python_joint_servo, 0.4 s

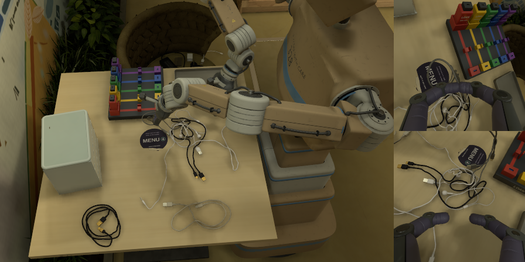R joints 99 8 -116 129 -66 -43 -89, 355 -76 77, 48 25 -84, 45 -89 0, 31, tips 0 -24 130, 0 23 131. L joints 103 -6 -125 62 -29 16 -113, 534 -53 117, 26 -46 -85, -33 -87 37, 0, tips 0 5 130, 0 -5 130. Torso joints 445. Base. Camera 510 737 1124, -8 -57 -82, -99 13 1
right.servo_j([1.731, 0.136, -2.024, 2.250, -1.156, -0.745, -1.559])
right.gripper.move(0.031)
right.move_thumb(0.000, -0.024, 0.130)
right.move_index(0.000, 0.023, 0.131)
left.servo_j([1.792, -0.098, -2.175, 1.084, -0.510, 0.283, -1.978])
left.gripper.move(0.000)
left.move_thumb(0.000, 0.005, 0.130)
left.move_index(0.000, -0.005, 0.130)
torso.move(0.445)
base.move(0.000, 0.000, 0.000)

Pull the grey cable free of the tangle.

right.servo_j([1.730, 0.136, -2.025, 2.250, -1.156, -0.746, -1.560])
right.move_thumb(0.000, -0.023, 0.130)
right.move_index(0.000, 0.023, 0.130)
left.servo_j([1.728, -0.037, -2.227, 1.032, -0.451, 0.314, -2.059])
left.move_thumb(0.000, -0.016, 0.110)
left.move_index(0.000, 0.027, 0.098)
base.move(0.000, 0.000, -0.001)
